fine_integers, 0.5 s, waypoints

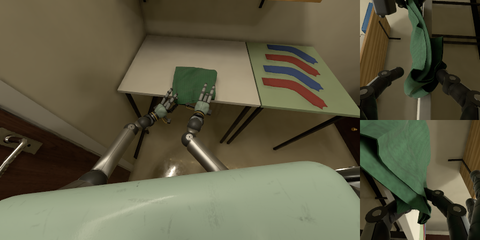R 616 -227 783, 87 -49 -9, 9 -2 100, 0, tips 0 -11 145, 23 78 145, 0 7 148, -23 78 145. L 618 -36 752, 55 -83 2, 3 0 -100, 47, tips 0 33 145, 23 -102 129, 0 -31 147, -23 -102 129. Base. Head -6 59. Camera 121 -7 1363, 51 -6 -86, -11 -99 0
61618,-22713,78300,14729,8853,7833,43,0,-1067,14519,2303,7789,14548,0,746,14784,-2303,7802,14520,61787,-3565,75187,-5368,18671,-18846,4704,0,3329,14526,2303,-10243,12870,0,-3145,14667,-2303,-10206,12910,0,0,0,-1098,10255

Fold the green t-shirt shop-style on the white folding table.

61616,-22701,78307,14737,8850,7833,0,0,2312,12300,2303,7781,14554,0,-4125,10656,-2303,7831,14487,61881,-3498,75981,-5418,18634,-18934,2871,0,2277,14531,2303,-10250,12861,0,-2224,14666,-2303,-10199,12902,-20,-9,0,-1098,10255
